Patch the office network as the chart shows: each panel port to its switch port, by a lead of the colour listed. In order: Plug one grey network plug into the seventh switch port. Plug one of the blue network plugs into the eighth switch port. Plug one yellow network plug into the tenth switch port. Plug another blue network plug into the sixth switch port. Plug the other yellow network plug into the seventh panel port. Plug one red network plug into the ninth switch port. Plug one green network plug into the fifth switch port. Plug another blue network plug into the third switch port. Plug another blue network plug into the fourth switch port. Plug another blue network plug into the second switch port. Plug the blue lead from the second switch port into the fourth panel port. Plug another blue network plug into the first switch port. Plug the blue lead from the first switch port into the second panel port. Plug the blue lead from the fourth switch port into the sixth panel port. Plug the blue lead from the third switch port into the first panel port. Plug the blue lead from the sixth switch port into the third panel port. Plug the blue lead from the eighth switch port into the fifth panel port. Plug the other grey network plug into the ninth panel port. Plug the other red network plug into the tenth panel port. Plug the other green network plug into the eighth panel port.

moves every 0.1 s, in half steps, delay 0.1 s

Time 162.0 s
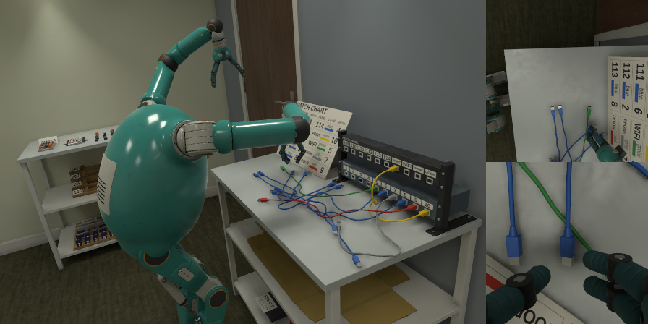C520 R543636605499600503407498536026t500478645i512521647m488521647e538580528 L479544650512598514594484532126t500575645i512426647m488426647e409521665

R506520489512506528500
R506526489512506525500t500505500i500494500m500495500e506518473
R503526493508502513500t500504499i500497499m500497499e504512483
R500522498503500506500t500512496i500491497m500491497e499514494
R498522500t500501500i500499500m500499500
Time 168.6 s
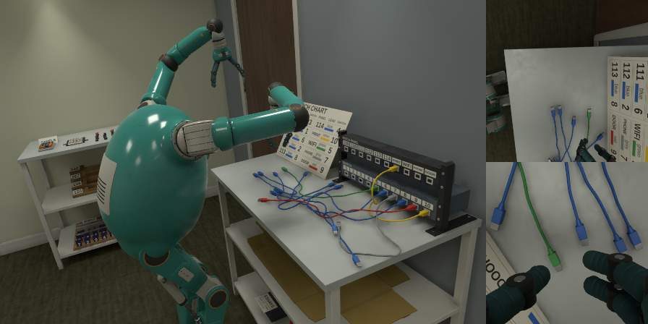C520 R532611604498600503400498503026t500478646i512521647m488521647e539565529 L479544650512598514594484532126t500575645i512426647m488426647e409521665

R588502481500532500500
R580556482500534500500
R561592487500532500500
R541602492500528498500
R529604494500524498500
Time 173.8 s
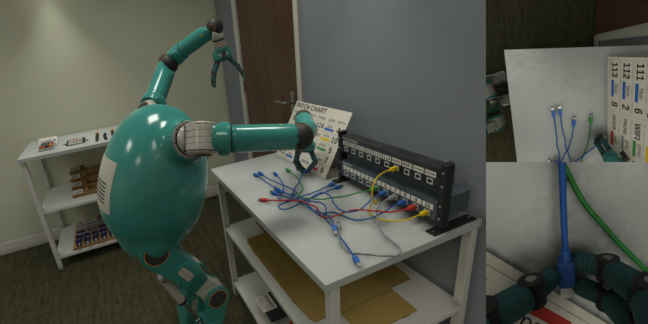C520 R555642596500600505411498546007t500487644i512512646m488512646e541581519 L479544650512598514594484532126t500575645i512426647m488426647e409520665

R484426448500526500500e512458444
R481444426500530500500e510468422
R498470407502532500500e506480404
R521490396502532500500e498486395
R541500397502530502500e491486400
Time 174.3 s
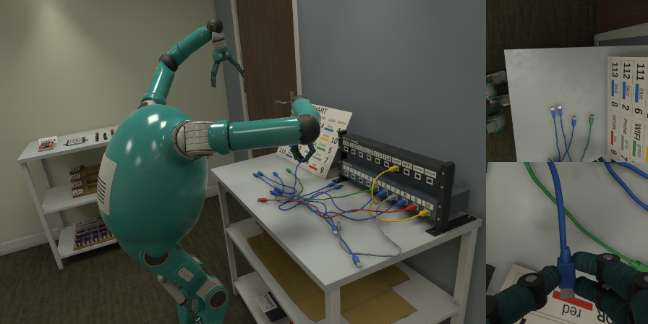C520 R553627578503600507426498567007t500487644i512512646m488512646e542573497 L479544650512598514594484532126t500575645i512426647m488426647e409521665

R552502401500530502500
R559500406500530500500
R561502408502528498500
R561502410502528498500
R562506416502526500500
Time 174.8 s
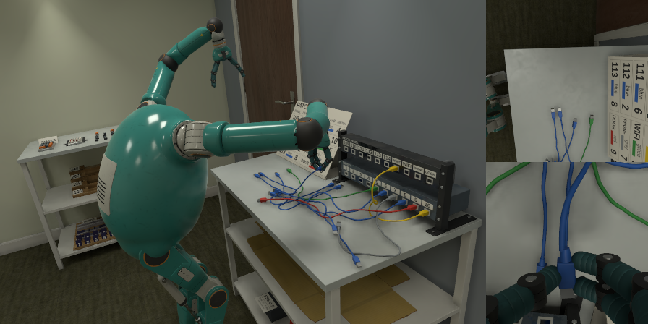C520 R568627551506600507447497585007t500487644i512512646m488512646e537569476 L479544650512598514594484532126t500575645i512426647m488426647e409521665

R565520434500522500500
R566534454500518498500
R556546485500510498500t500530483i500474487m500474486
R548550507
R541536518e514520538
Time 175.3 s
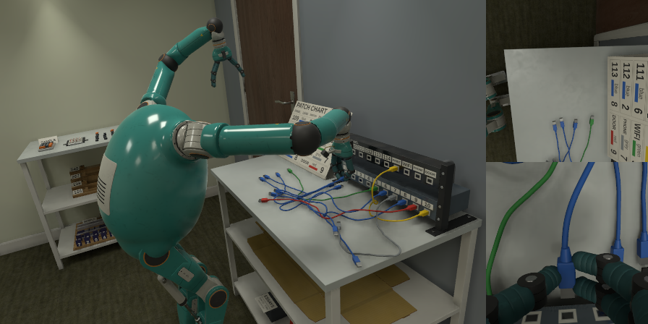C520 R584635539507600507461497592007t500487644i512512646m488511646e537573475 L479544650512598514594484532126t500575645i512426647m488426647e409521665

R539522518e512512537
R524508511
hold
hold
hold
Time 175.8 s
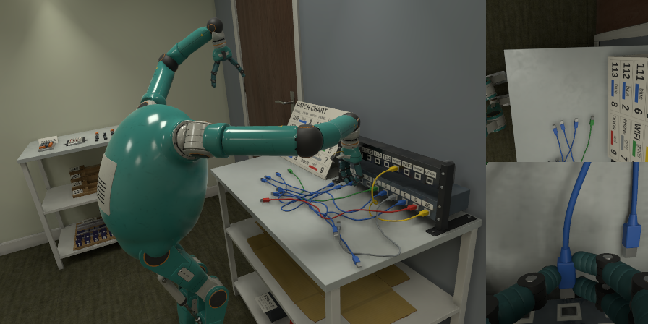C520 R591640541507600506461497592007t500487644i512512646m488511646e539575480 L479544650512598514594484532126t500575645i512426647m488426647e409521665

R500500502
R505500503
R513498506500498500500
R520498509498498500500
R518498509
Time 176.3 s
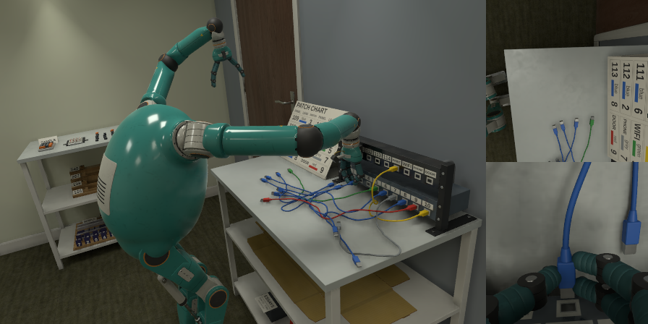C520 R592639542508600506461497592007t500487644i512512646m488511646e540575483 L479544650512598514594484532126t500575645i512426647m488426647e409521665

R515500508
R517500507
R520498509
R522498509
Rt500520490i500482492m500482491
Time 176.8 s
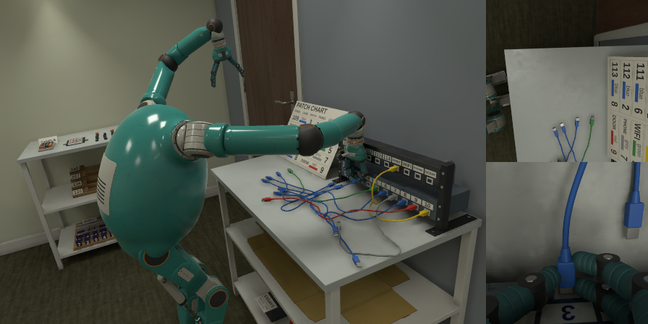C520 R596639544506600505460498592007t500487644i512512646m488511646e541576488 L478544650512598514594484531126t500575645i512426647m488426647e409521665

R511498504t500505498i500496498m500495498
R502498502t500499500i500501500m500501500
R500498500t500499500i500501500m500501500
R498498500
R494500499
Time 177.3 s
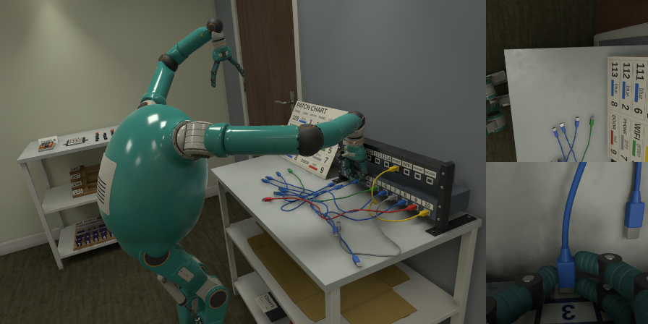C520 R596639544507600505460498592012t500485645i512514647m488513647e540576486 L479544650512598514594484532126t500575645i512426647m488426647e409521665

R491500497
R493500497500500502500
hold
R500500500t500502499
Rt500499501i500495500
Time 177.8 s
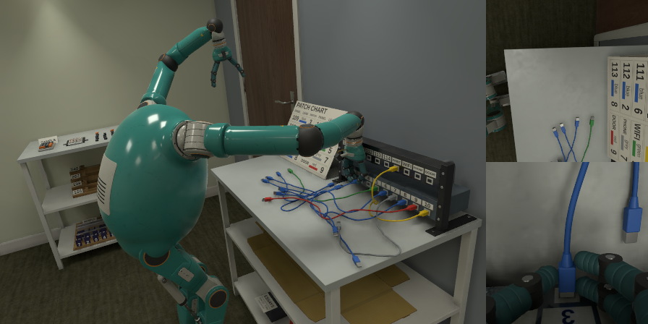C520 R594639543507600506460497592012t500485645i512514647m488514647e540576485 L479544650512598514594484532126t500575645i512426647m488426647e409521665

hold
Rt500501500i500499499m500498499
Rt500514494i500492496m500489496
Rt500520491i500488494m500485494
Rt500517492m500487495
